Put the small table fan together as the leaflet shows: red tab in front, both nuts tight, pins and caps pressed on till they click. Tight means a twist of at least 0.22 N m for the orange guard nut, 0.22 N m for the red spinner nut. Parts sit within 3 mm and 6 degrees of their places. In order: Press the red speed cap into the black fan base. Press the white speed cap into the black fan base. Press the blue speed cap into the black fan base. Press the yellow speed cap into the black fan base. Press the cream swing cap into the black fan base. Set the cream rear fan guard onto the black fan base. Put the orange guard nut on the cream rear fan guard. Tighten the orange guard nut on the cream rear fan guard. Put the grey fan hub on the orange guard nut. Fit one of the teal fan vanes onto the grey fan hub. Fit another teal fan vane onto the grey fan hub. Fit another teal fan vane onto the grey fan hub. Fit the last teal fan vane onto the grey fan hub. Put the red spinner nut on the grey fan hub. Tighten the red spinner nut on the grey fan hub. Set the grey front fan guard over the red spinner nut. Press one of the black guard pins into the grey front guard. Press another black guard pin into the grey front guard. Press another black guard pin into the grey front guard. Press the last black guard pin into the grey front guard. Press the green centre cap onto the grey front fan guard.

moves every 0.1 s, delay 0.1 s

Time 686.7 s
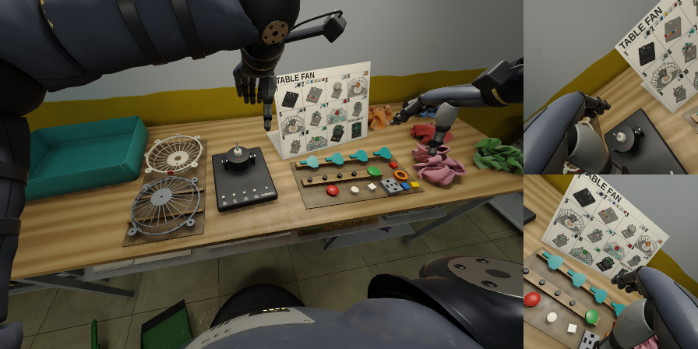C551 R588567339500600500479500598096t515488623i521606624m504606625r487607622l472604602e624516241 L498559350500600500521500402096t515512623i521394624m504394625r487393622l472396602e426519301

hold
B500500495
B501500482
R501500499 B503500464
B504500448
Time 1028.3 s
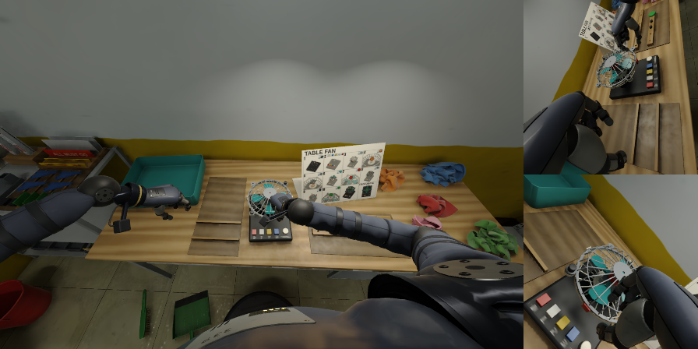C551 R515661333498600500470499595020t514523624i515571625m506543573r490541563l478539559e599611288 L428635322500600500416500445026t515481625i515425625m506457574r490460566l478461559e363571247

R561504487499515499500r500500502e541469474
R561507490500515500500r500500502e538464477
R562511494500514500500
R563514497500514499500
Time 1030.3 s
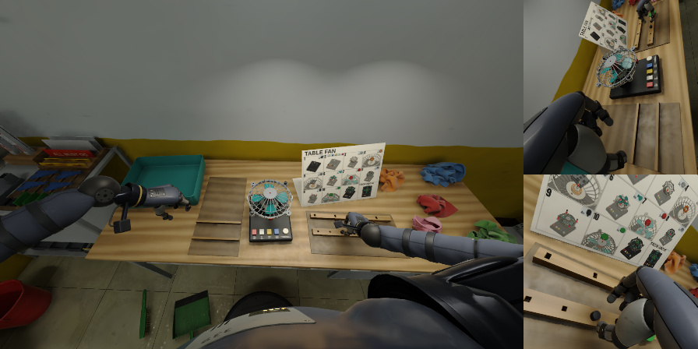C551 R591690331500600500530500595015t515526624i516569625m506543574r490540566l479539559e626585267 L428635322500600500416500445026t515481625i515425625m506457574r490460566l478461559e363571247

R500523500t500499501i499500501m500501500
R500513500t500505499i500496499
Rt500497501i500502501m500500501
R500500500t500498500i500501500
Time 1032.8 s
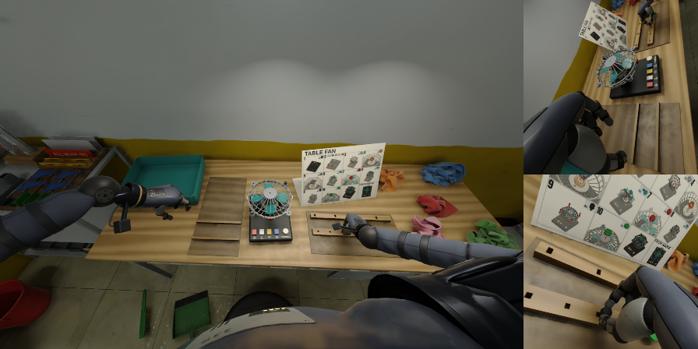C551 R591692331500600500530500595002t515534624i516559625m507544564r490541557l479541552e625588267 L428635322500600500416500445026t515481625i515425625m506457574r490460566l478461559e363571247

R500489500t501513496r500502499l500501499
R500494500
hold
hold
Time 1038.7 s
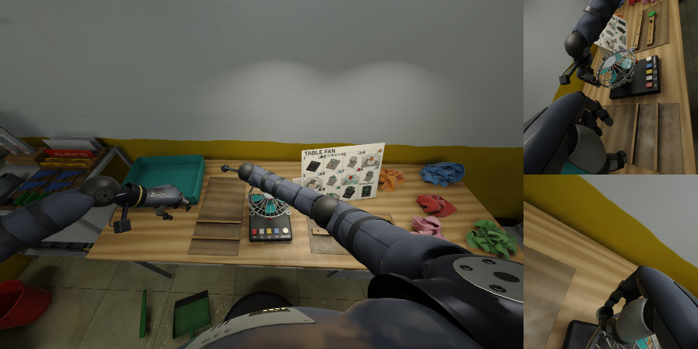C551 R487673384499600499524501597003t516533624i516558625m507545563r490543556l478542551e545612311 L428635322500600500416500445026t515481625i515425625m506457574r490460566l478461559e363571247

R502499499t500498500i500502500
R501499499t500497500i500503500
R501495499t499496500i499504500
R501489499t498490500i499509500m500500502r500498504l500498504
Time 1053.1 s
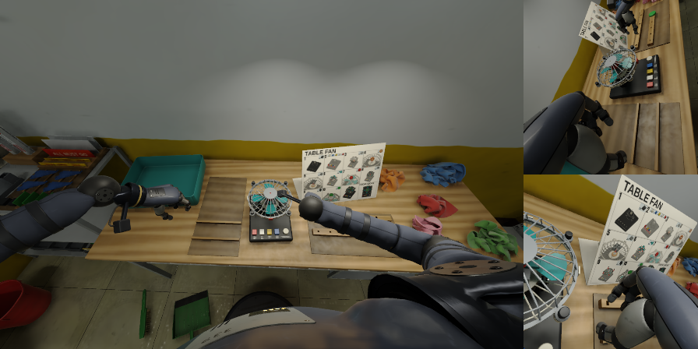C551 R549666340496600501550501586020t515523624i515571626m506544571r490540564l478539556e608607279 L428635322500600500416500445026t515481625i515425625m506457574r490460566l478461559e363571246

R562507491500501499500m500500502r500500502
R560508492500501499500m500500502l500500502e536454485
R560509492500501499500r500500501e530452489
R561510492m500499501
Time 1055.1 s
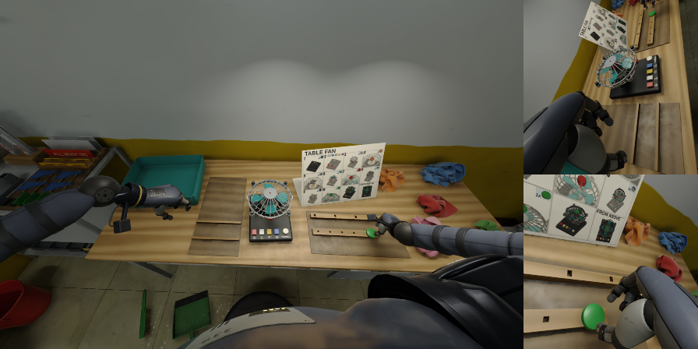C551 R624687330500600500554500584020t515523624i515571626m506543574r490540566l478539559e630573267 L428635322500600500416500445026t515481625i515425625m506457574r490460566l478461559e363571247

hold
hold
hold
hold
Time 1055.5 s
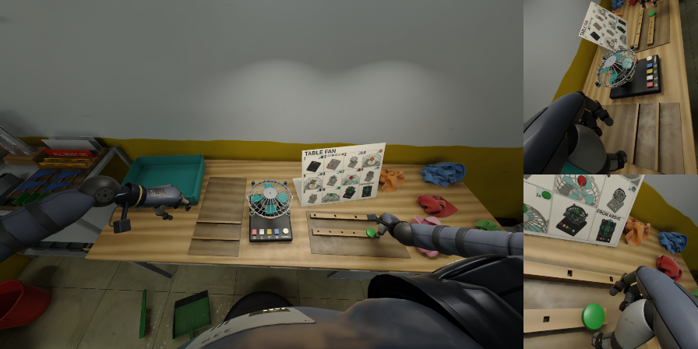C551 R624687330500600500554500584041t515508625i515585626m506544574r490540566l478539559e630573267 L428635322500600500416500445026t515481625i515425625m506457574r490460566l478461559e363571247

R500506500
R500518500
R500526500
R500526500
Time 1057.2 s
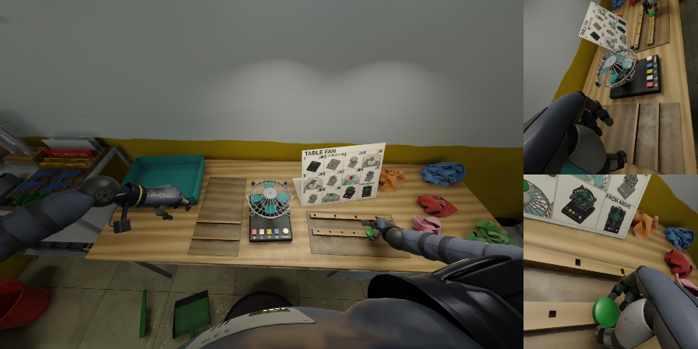C551 R624699330500600500554500584024t515519624i515573625m506544573r490540566l479539559e627585265 L428635322500600500416500445026t515481625i515425625m506457574r490460566l478461559e363571247

Rm500500497r500500497
Rt501516497i502481496m500500497r500500497l501501497
Rm500500497
Rm500500497r500500497
R499498499t501514497i503483496m500500497r500500497l500500498
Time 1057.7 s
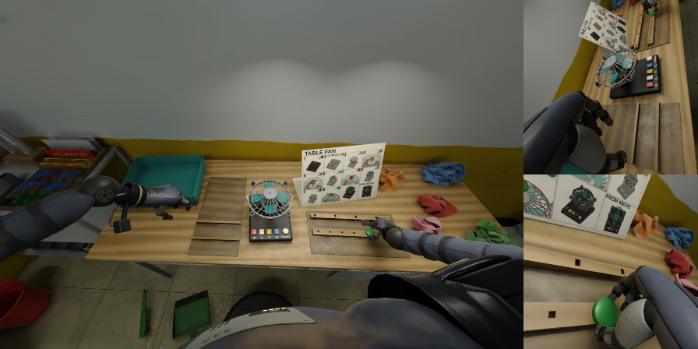C551 R624699330500600500554500584023t515520624i514571626m506544569r490540561l479540554e627585265 L428635322500600500416500445026t515481625i515425625m506457574r490460566l478461559e363571246

R499496499t500509498i502487497m500500497l500500498
R500492500t500506499i502490498m500500497r500501497l500500498
R500488500t500504499i501492498m500501498l500501499
R500485499t500504500i500494499r499502500
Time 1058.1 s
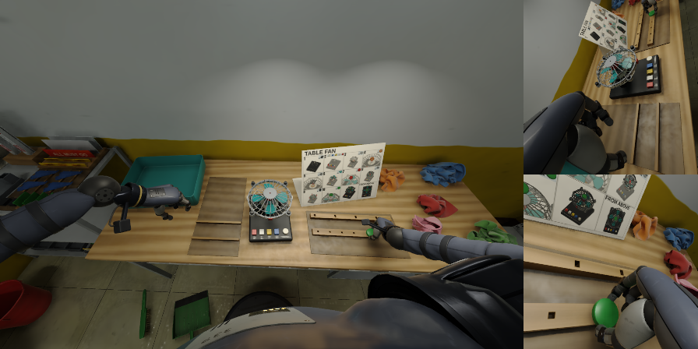C551 R624696330500600500554500584024t515518624i515571625m506544565r491540558l479540552e628582266 L428635322500600500416500445026t515481625i515425625m506457574r490460566l478461559e363571246

R500484500t501507499i501493499m500501501l500501501
R500484501t501512498i501490498m500500501r499501500
R501486500t501515497i502487497m500500499r500501499l500501500
R501491500t501513498i501488497r500501498l500501499
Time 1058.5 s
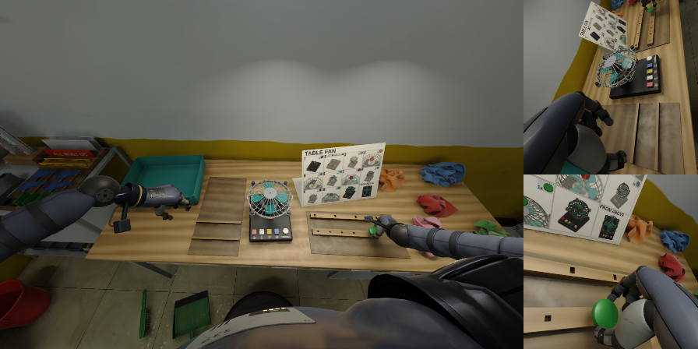C551 R624690330500600500554500584025t515518624i515571625m506545565r490542558l479541553e630577266 L428635322500600500416500445026t515481625i515425625m506457574r490460566l478461559e363571247

R500496500t501511499
Ri501489498l500500499
Rt501510499i502490498m500501499
Rt500509499i501491499
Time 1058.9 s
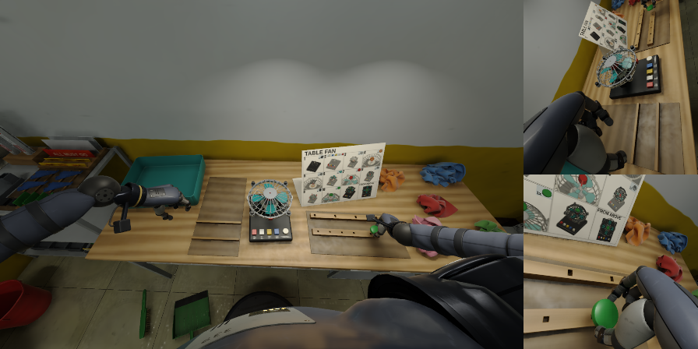C551 R624688330500600500554500584024t515518624i515570625m506545564r490543557l478542552e630574267 L428635322500600500416500445026t515481625i515425625m506457574r490460566l478461559e363571247

R495494502t500507499i501493499
R485483504t500506499i500494499m500499502r500500501l501499501
R471475509t500504499i501495499m500499503r500499502l501499502
R456474512i501496499m500499504r500499503l501499503
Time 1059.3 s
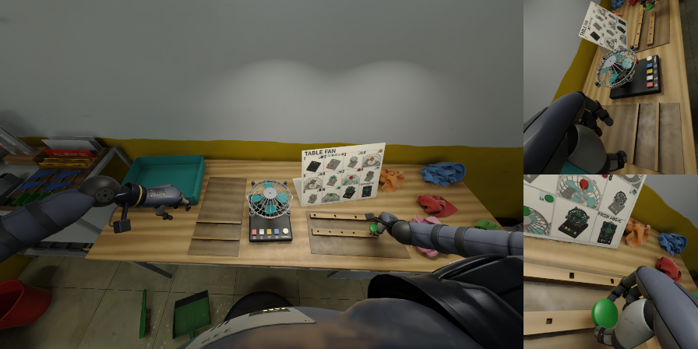C551 R620684331500600500554500584025t515518624i515571626m506545564r490542557l478541552e631571268 L428635322500600500416500445026t515481625i515425625m506457574r490460566l478461559e363571247

R447475515500499500500t500503500m500499504r500499503l500499503
R444476515t500506499i500495499r500499503e495514507
R444476516t501511499i501491498m500500501r500500501
R444477516500499501500t501516497i501486497m500501498r500501499l500501499
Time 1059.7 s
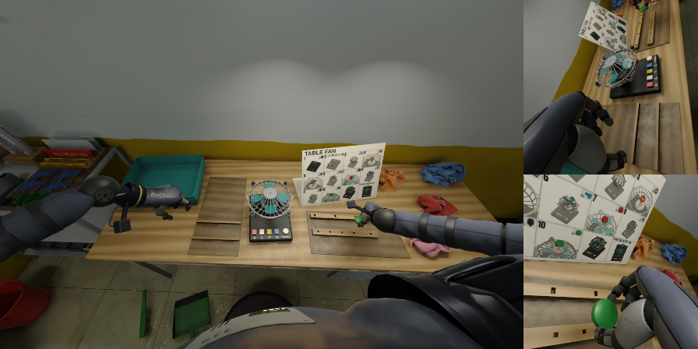C551 R598673337501600500553500585025t515517624i515571625m506544568r490541561l478540555e629576271 L428635322500600500416500445026t515481625i515425625m506457574r490460566l478461559e363571247

R444478515t501516497m500500497r500501497l501501498
R444479515500499500500t501514498i502486497m500500497
R443481516t501511498i502488497m500500497r500501497l500501498
R442482517500499500500t501509499i502490498l500501498e468540523
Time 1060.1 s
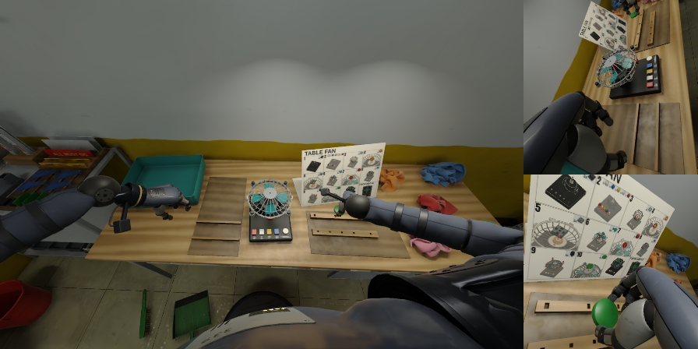C551 R577664343500600500552500585023t515519624i514571625m506544565r490542559l479541553e623588274 L428635322500600500416500445026t515481625i515425625m506457574r490460566l478461559e363571247

R441484517t500507499i501492498e463537527
R441486516500499500500i501492499e458534529
R441488516e454531530
R441489517500499500500t500510498i501491498
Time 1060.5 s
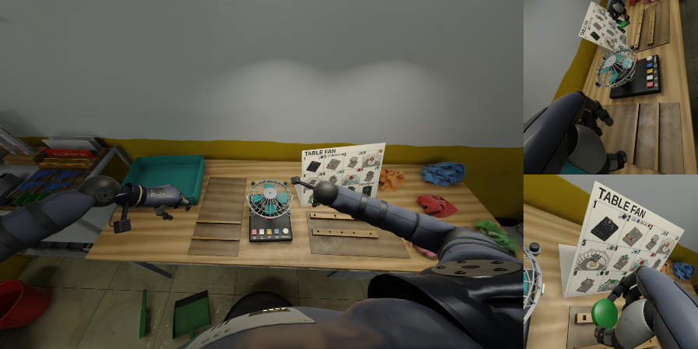C551 R549657351500600500551500586024t515518624i515571625m506544563r490543557l478542551e603607288 L428635322500600500416500445026t515481625i515425625m506457574r490460566l478461559e363571246

R441490517t501509499i501491498m500501500
R441490516t501506500i501493499
R441492516500499500500m500500501r500500501l500499501
R442495516t501508499i501492499e447504524
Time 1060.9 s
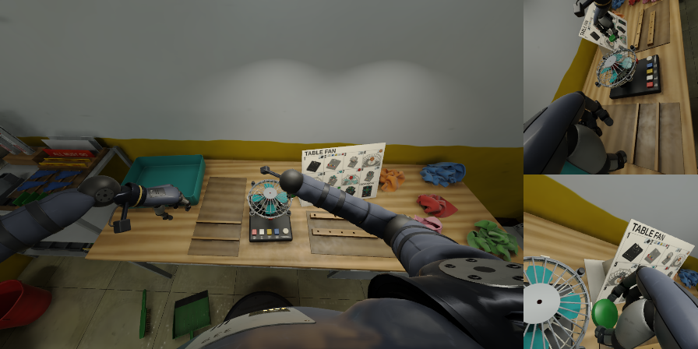C551 R527653357500600500550500586025t515518624i515571625m506545563r490543557l478542551e585613298 L428635322500600500416500445026t515481625i515425625m506457574r490460566l478461559e363571246

R454503512t500507499i500494499e458501517
R474516507t500505499i500495499m500500502r500499501l501500501
R491520502t500504499i501496499m500500503r500499502l501500502
R500511500501500501500t500503499i501497499m500499504r500499503l501499502
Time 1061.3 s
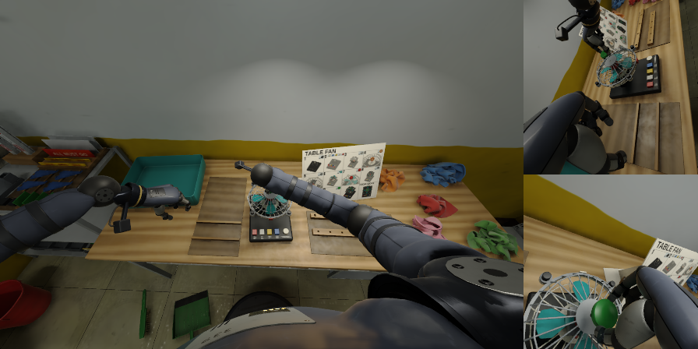C551 R508655362500600499550500587025t515518625i515571626m506544565r490542558l478541552e568615304 L428635322500600500416500445026t515481625i515425625m506457574r490460566l478461559e364571246

Rt500503500r500499503l500499503
Rt500507499i500495499m500499502
Rt501512498i501490498l500500501
R500501501500500499500t501518497i502484497m500501498r500501498l500501498
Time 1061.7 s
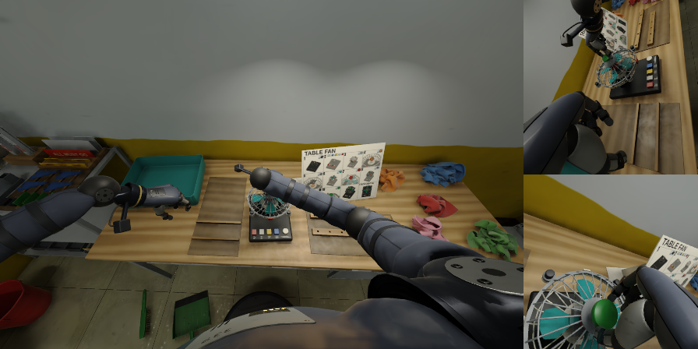C551 R507658362500600500550500587024t515518624i515571625m506543569r490541561l478540556e567616304 L428635322500600500416500445026t515481625i515425625m506457574r490460566l478461559e363571247

R501502502500500497500t501519497i502482496m500500497r500500497
R502504502501500497500t501517497i502483496
R501507501501500498500t501512498i502486497m500500497r500501497l500501498
R501508500t500509499i501490498
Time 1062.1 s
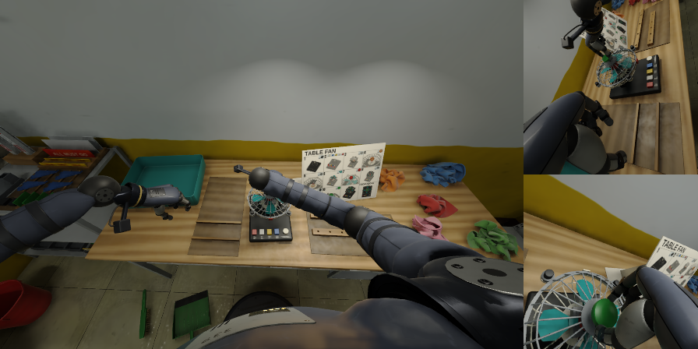C551 R508658363503600501549498587023t515519624i515571626m506543566r490541559l478541554e566616304 L428635322500600500416500445026t515481625i515425625m506457574r490460566l478461559e363571246

R500506500t500506499i501492498m500501498l500501498
R500504500t500505500i500494499m500501500l501500500
R499504500t500504499i500495499m500500502r499500501l501499501
R500504499t500504499i500496499m500500503r500499503l501499502
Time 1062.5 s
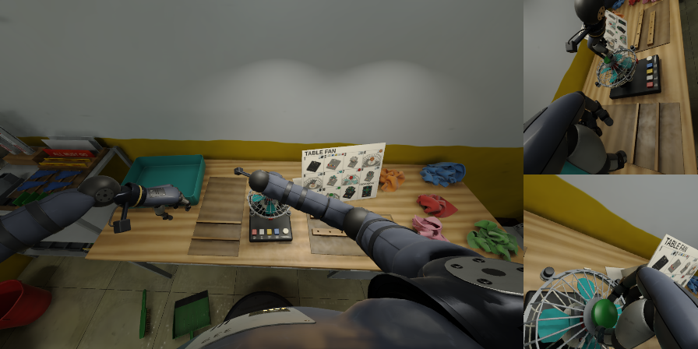C551 R508661363503600501550498587025t515518625i515570625m506544564r490542557l478542552e566617303 L428635322500600500416500445026t515481625i515425625m506457574r490460566l478461559e363571246

R500503499t500503499i500497499m500499504r500499504l500499503
R500502500i501497500m500500504l500499503
Rt500509499i501493499
Rt501514498i502488498m500501500r500500499l501500500
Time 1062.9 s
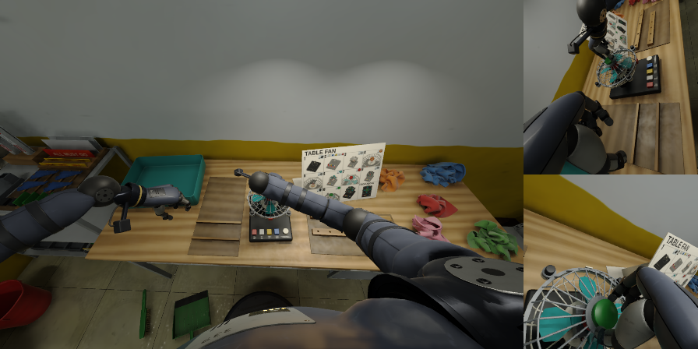C551 R508663363503600501550498587025t515517624i515571626m506544569r490541561l478540555e565617303 L428635322500600500416500445026t515481625i515425625m506457574r490460566l478461559e363571247

Rt501518497i502483496m500500497r500501498l500501498
Rt501514498i502485497r500500497
Rt501507499i501493498m500500499r500500499l500500499
Rt500499500i500501500m500500502r500499502l500499501
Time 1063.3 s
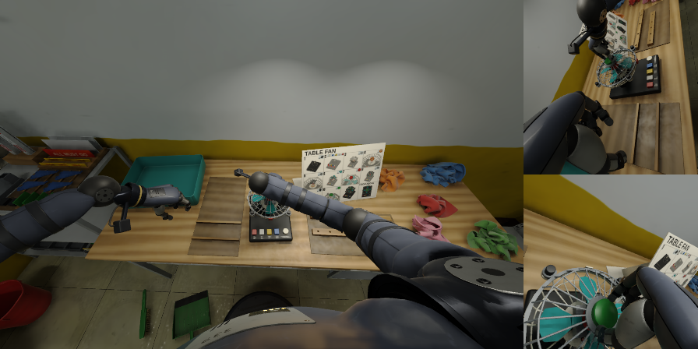C551 R508663363503600501550498587023t515519624i515570626m507544566r490542559l478541554e565617303 L428635322500600500416500445026t515481625i515425625m506457574r490460566l478461559e363571246

Rt500498500i500502500r500500502
Rt500497500i500503500m500500502l500500502
Rt500496500i500504500
Rt500493500i500510500m500500502r500500502l500500502
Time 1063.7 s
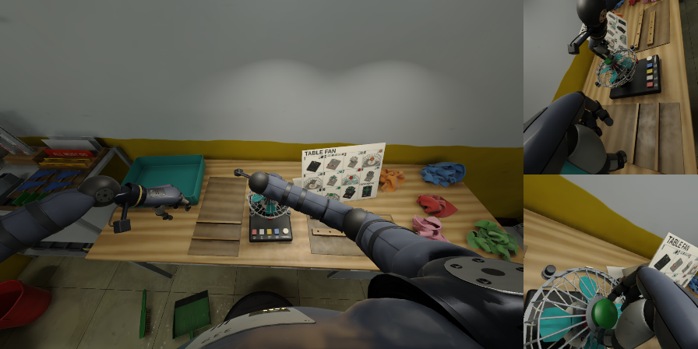C551 R507663363503600501550498587027t515517624i515573626m507544568r490541561l478540555e565617303 L428635322500600500416500445026t515481625i515425625m506457574r490460566l478461559e363571246

Rt500492500i500511500m500500503l501499502
Rt500495500i500508500m500500504l501499503
Rr500500502
Rm500500502
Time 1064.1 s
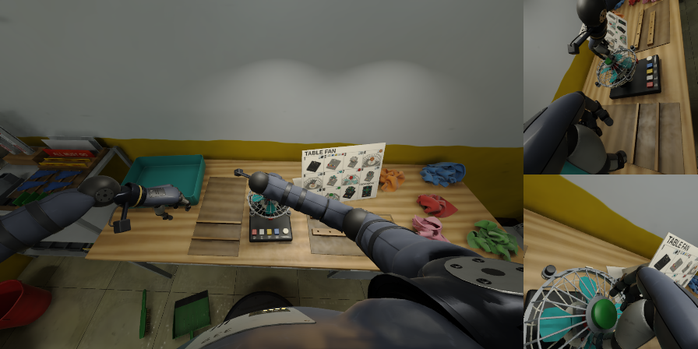C551 R507663363503600501550498587040t515509624i515584626m506544572r490541562l479539557e565617303 L428635322500600500416500445026t515481625i515425625m506457574r490460566l478461559e363571247

Rr500500502l500500501
Rm500500501
R500498500
R501494500r500499501
R501491500
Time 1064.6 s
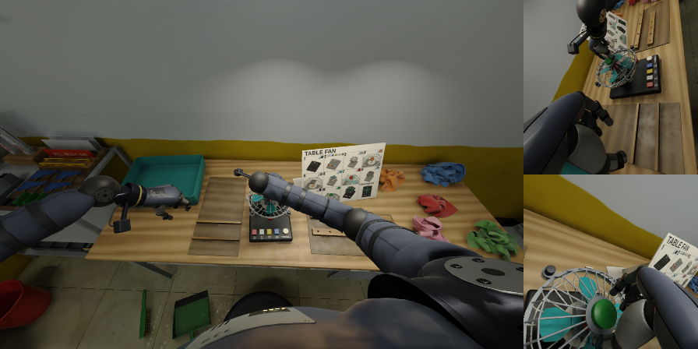C551 R507662363503600501549498587040t515509624i515584626m506544574r490541565l479539559e565617303 L428635322500600500416500445026t515481625i515425625m506457574r490460566l478461559e363571246

R500490500
R500491500
hold
hold
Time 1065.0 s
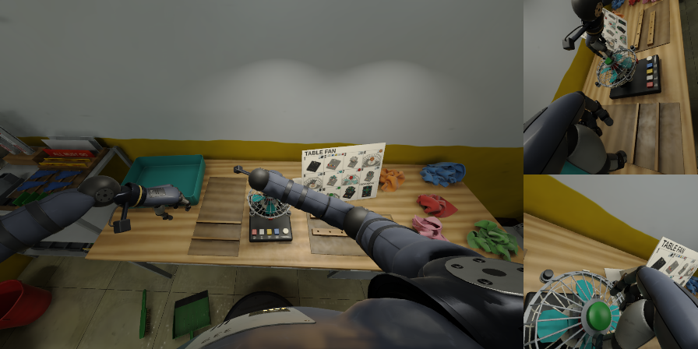C551 R508658363503600501549497587040t515509624i515584626m506544574r490540566l479539559e566616304 L428635322500600500416500445026t515481625i515425625m506457574r490460566l478461559e363571247

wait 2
Rt500504500i500497500
Rt500512500i500489500
Ri500489500
Rt500511500i500488500
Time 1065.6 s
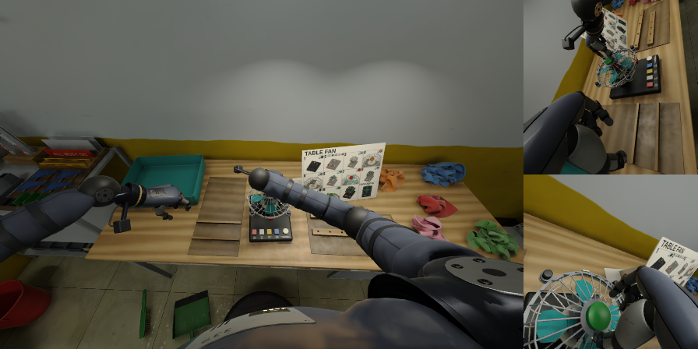C551 R508658363503600501549498587027t515517624i515576626m506544574r490540566l479539559e566616304 L428635322500600500416500445026t515481625i515425625m506457574r490460566l478461559e363571247

Rt500509500i500487500
Rt500509500i500488500
Rt500509500i500493500
Rt501501500i501495499
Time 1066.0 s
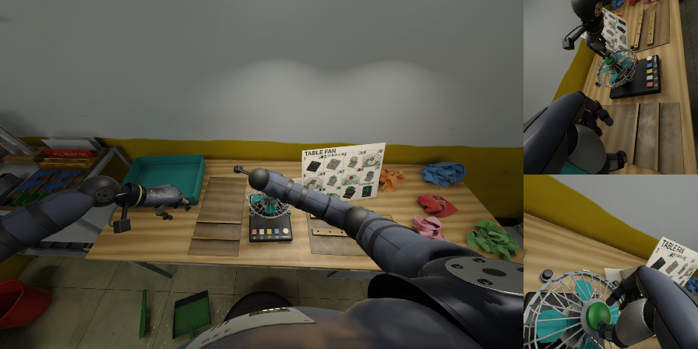C551 R508658363503600501550498587012t515527624i515564626m507544574r490540566l479539559e566616304 L428635322500600500416500445026t515481625i515425625m506457574r490460566l478461559e363571246

Rt501507498i502491497m500500499r500500499l500500499
Rt501500500i500498500m500499500r500500501l500500501
Rt501507499i501494499m500500499r500500499l500500499
Rt500510497i501491497m500500497r500500497l501500497
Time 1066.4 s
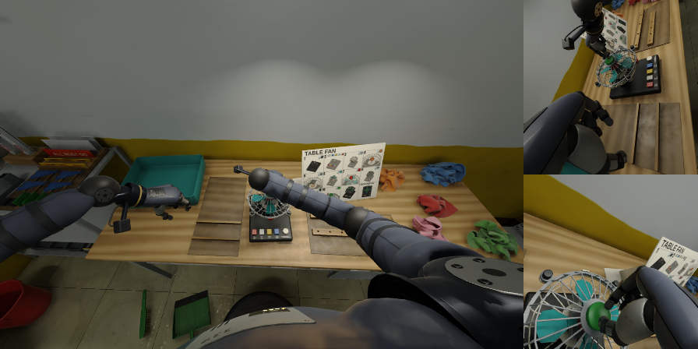C551 R508658363503600501549498587004t516531624i516558625m507543574r490540566l478539559e566616304 L428635322500600500416500445026t515481625i515425625m506457574r490460566l478461559e363571246

Rt499501500i499503500m500500501r500500501l501500500
R500500498499500502500t499497501l500500501
R499500497499500504500m500500502r500500502
Rl500500501
